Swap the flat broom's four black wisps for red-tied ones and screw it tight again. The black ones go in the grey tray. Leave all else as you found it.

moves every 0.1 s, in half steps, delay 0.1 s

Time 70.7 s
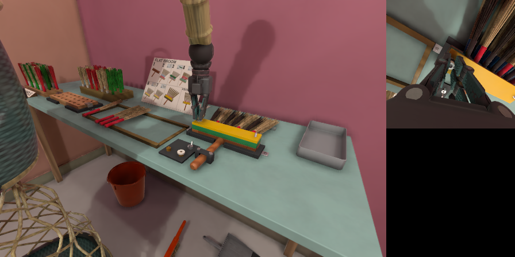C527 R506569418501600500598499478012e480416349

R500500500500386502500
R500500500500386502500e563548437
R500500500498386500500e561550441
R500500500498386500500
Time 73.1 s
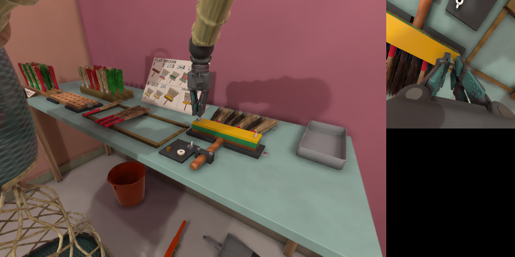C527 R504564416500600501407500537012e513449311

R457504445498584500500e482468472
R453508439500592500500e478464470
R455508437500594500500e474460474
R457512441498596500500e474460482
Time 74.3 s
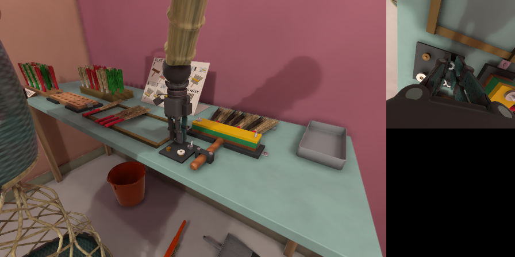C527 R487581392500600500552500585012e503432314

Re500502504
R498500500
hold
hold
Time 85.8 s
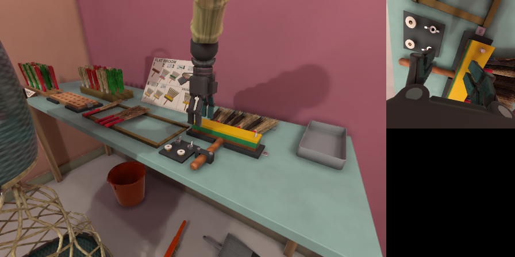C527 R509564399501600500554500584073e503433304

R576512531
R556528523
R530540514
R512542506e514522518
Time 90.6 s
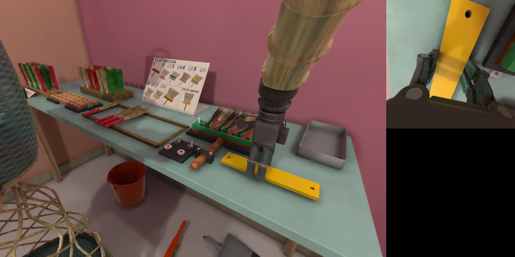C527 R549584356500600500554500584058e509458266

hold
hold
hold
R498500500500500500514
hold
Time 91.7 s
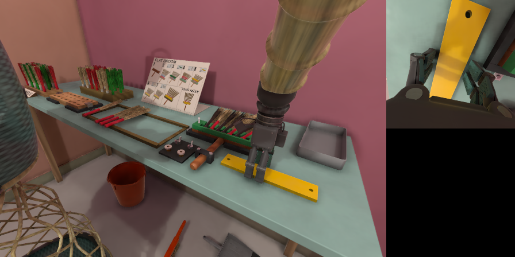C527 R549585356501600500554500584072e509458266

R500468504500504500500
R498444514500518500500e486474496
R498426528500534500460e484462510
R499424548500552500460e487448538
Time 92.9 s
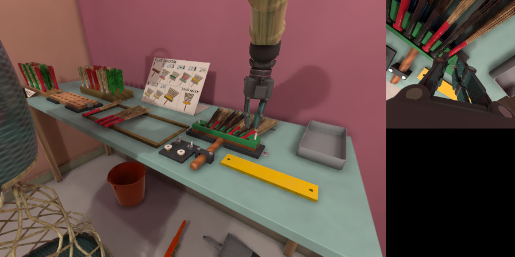C527 R551564395501600499598499479019e505436307

R503526564502570498500
R502530536502554498500e495504562
R500526514502534500500
R500514502502516500500
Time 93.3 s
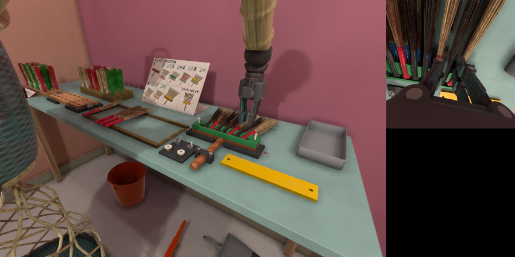C527 R551570408501600500579499438019e503435328

hold
hold
hold
hold
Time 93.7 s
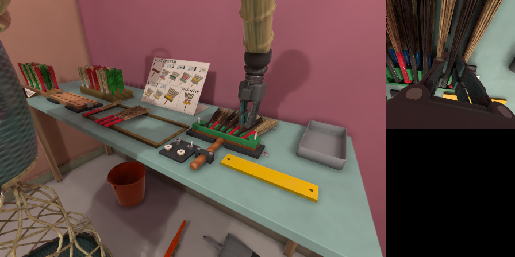C527 R551571408501600501576500435019e504435329

R500500498
R500500498
R500498498
R500498498
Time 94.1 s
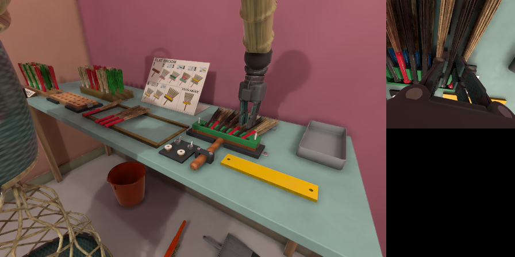C527 R552571407501600501576500435019e504435329

hold
hold
hold
R498514502
R498530502
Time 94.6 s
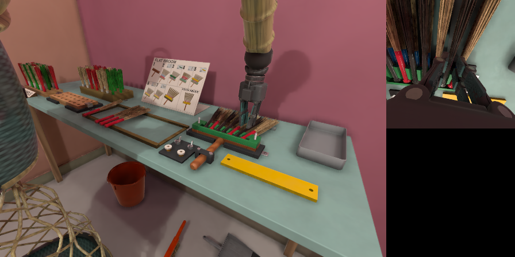C527 R552571407501600501576500435019e504435328

R500532502
R500524500
hold
hold
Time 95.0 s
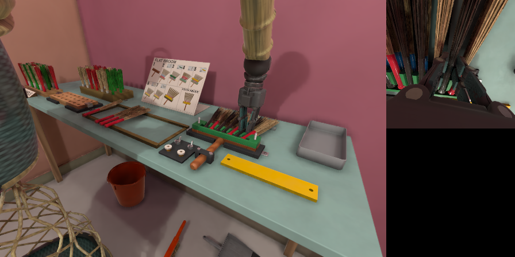C527 R552577407501600501576500435019e505438331

hold
R500500502500500500495
hold
R498500500
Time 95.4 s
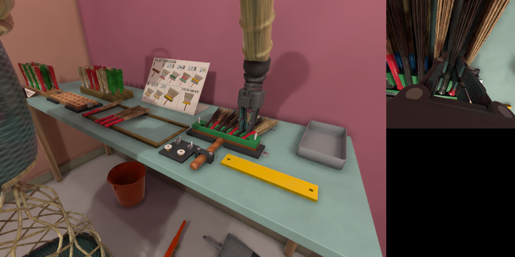C527 R552577407501600501576500435018e505438331

hold
hold
R500500500500500500497
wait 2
R498494500
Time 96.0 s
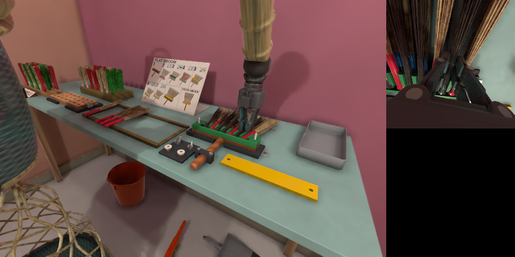C527 R552577407501600501576500435016e505438331

R500484500
R502464500
R506448498
R524444494e496488472
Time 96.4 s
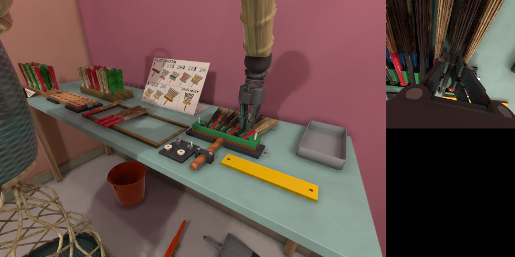C527 R552572407501600501576500435016e504437330

R546454487498498500500e506504470
R572474481
R590492475500498500500
R598500473
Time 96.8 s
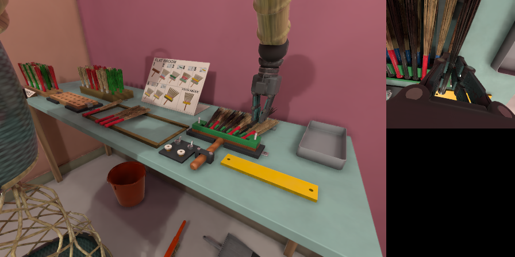C527 R564564404500600500577500436016e505437324

R598502471500498500500
R598500473500496498500e530548490
R598502473500496498500e530552492
R598502473
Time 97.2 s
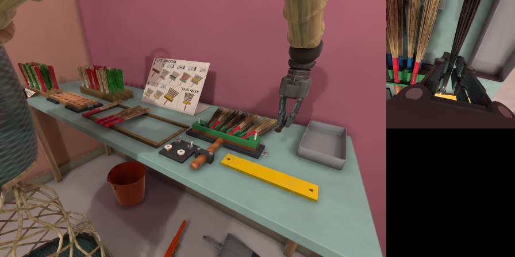C527 R585564397500600500578500438016e511447322

R600502473500498498500
R598500475500496498500
R596500475
R592500473500498498500
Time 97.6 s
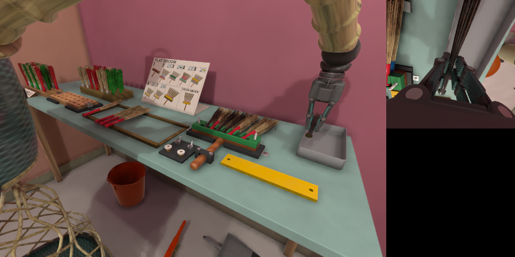C527 R606565391500600500580500440016e517459323

R584500477500498498500
R562500483
R538500491
R516498498
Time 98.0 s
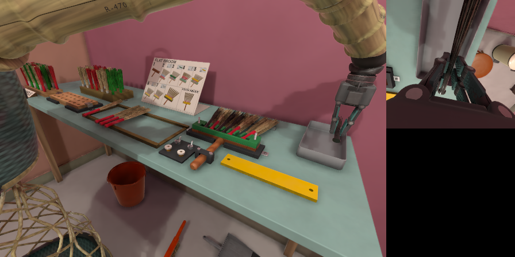C527 R622565386500600500580500440016e521472329

hold
hold
hold
hold
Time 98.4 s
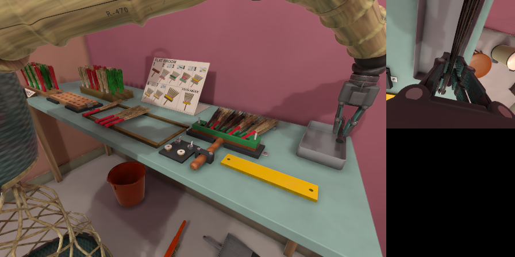C527 R624565386501600500580500440016e522474330

hold
R498496502
R498496504
R498496504
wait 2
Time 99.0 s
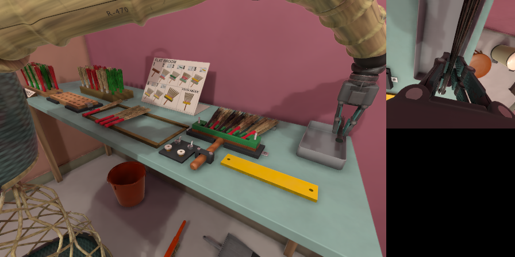C527 R624565386501600500580500440016e522474330

R498512498
R496532498
R496554498e508528494
R496566498
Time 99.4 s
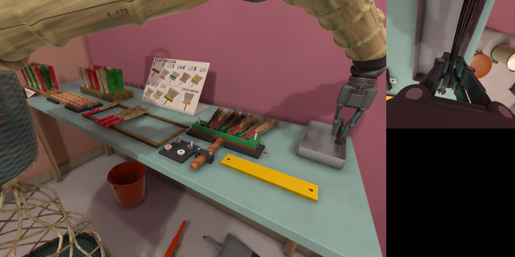C527 R623568386501600500580499440016e522476330

R498562498
R498546500
R498526502
R498514500
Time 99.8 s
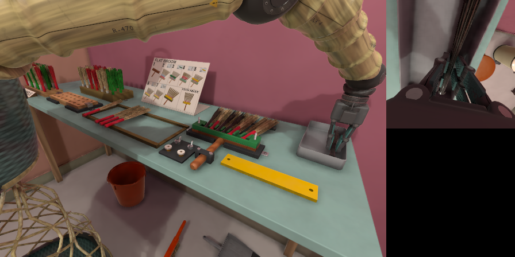C527 R623581386500600500580500440016e524482331

hold
R498500500
hold
hold
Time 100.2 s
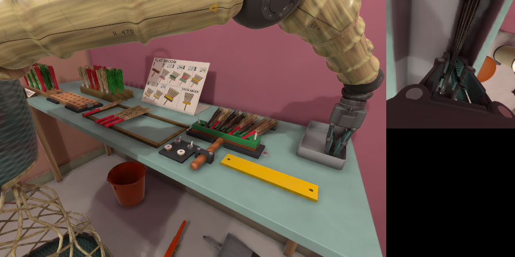C527 R623583386501600500580500440016e524484331

R498498500500502500503
hold
hold
hold
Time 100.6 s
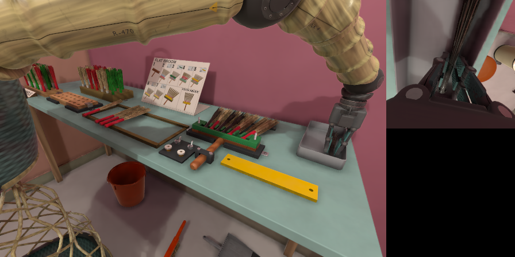C527 R623583386501600500580500440019e524484331

R500484502
R498466502
R492444502
R480432504500498500500
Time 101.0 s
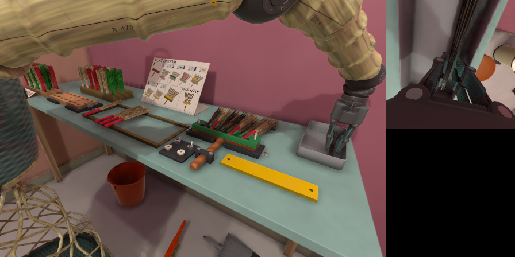C527 R623579386501600500580500440019e524482331

R458440515
R434460523500498500500
R416480529
R404492533500498500500e480436476
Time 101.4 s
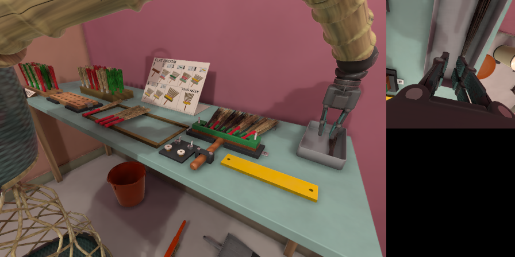C527 R613568389501600501581499441019e520468326

R398498535e480444480
R396498535500498502500
R396498535500496502500
R398498535
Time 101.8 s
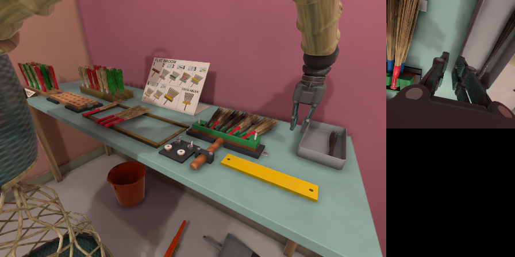C527 R591568397501600500581499442019e515455323

R398498535500498502500
R398498535500498502500e476458510
R399500537500496502500e474462514
R398500535e474462520
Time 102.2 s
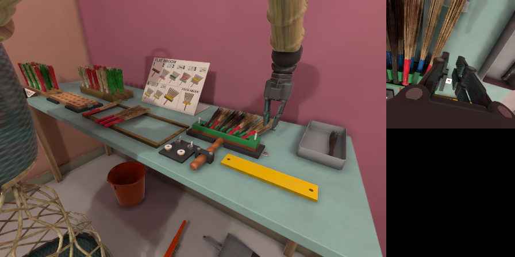C527 R570568405501600501583499444019e510444325

R398498535500498500500e472462522
R400498535500498500500e472464526
R408504533500496502500e474474528
R422510527e480482528
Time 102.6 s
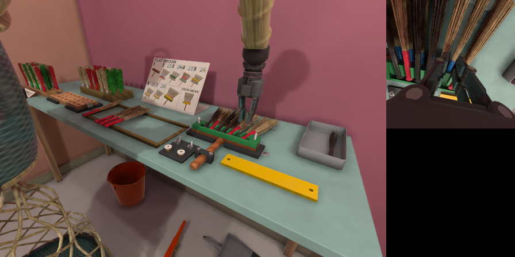C527 R548568412501600501584499445019e503435330

R448514519e488492520
R472512510e496498514
R488508502e502504506
Re502502500
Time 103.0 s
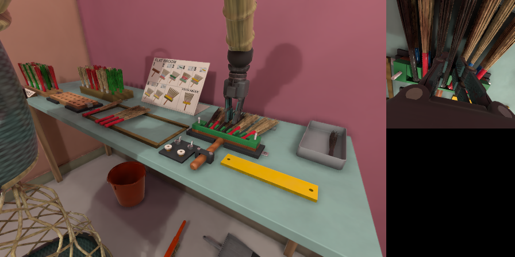C527 R539571416501600501584500446019e500433335

R500500500
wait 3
R500500500
hold
R500500500
hold
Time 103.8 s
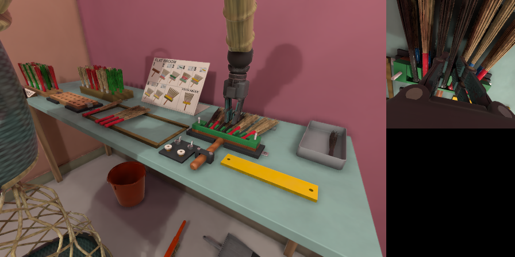C527 R539571416500600501584500446019e500433335

hold
R498514500
R498528500
R498530500
R500520502
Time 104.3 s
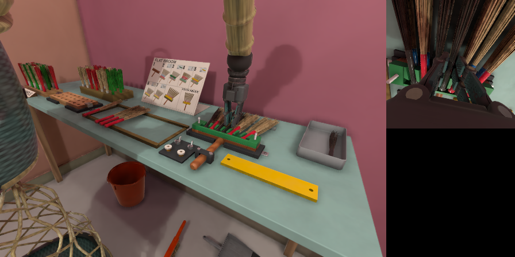C527 R539575416500600501584500446019e501434336

R498510500
hold
hold
R500498500500498500495
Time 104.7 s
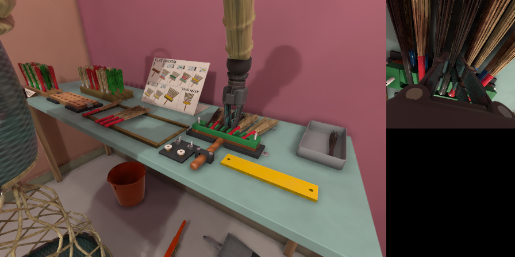C527 R539577416500600501584500446019e502436338

hold
hold
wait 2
R500500502500500498497
hold
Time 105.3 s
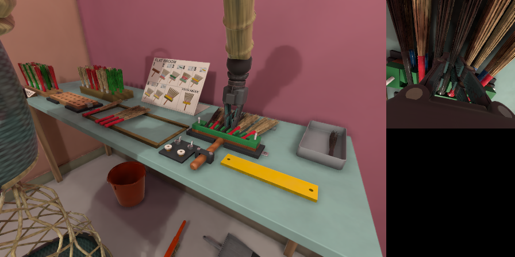C527 R539577416500600501585500447016e502436337

hold
hold
R498492500
R498480500
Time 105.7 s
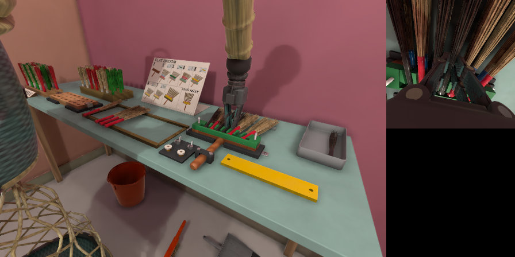C527 R539577416501600501585499447016e502436338

R502458498e496486476
R512442496500502500500
R536444488
R562460481
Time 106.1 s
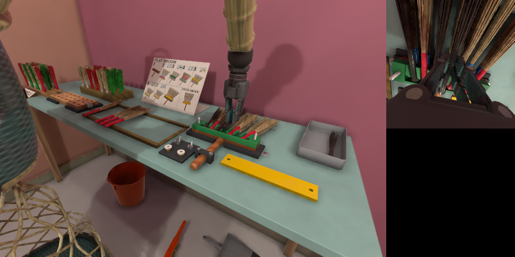C527 R540569416501600501584499446016e500432334

R586482475500502502500
R600496469500504502500
R606502465500504500500e534544476
R606500467e534546480
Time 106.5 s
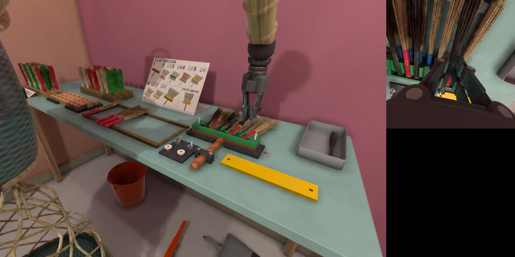C527 R557564410500600501583501445016e504436327

R606500469500502498500e532546488
R606502469500504498500e530548494
R606502467500504498500e528550498
R606502467500504498500e526552502
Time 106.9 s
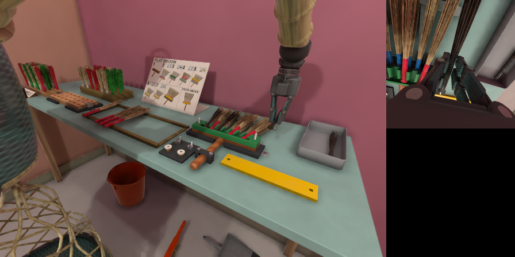C527 R580564403500600501582500443016e511447324

R606500469e526556508
R604502469500502498500e526560514
R598510471500504498500e524564518
R586520475e524568524
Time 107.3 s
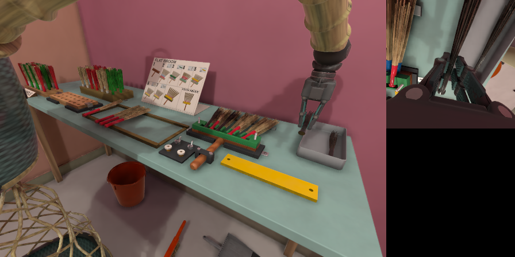C527 R603565395500600501581501441016e517459325

R560544481e520566522
R532564492e516558518
R512568498e510544514
R502556502e508532510
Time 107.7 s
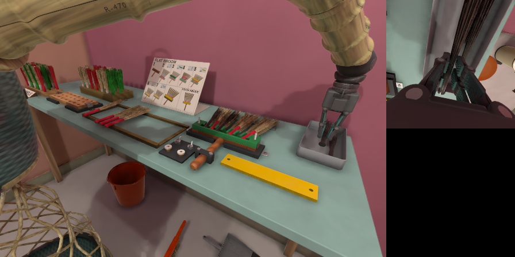C527 R617574390500600501580501440016e522474329

R498536504
R496518502
R496506500
R498502500
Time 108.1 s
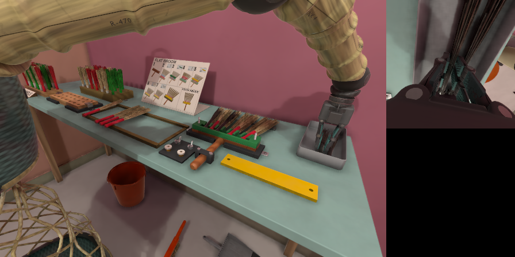C527 R617583390500600501580500440016e523479331

hold
hold
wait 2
R498496500
hold
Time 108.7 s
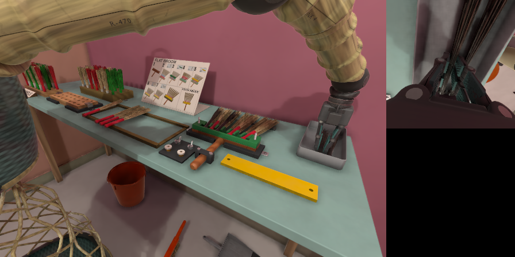C527 R617583390501600501580500440016e523479331

hold
hold
R498498502500500500503
hold
hold
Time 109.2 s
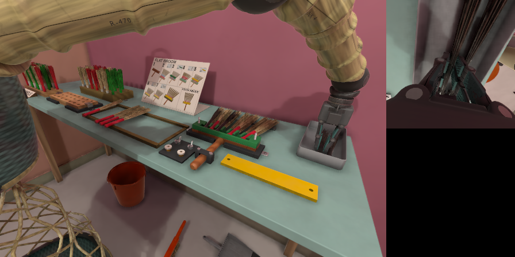C527 R617583390500600501580500440019e523479331

hold
hold
hold
R498484500
R496466500
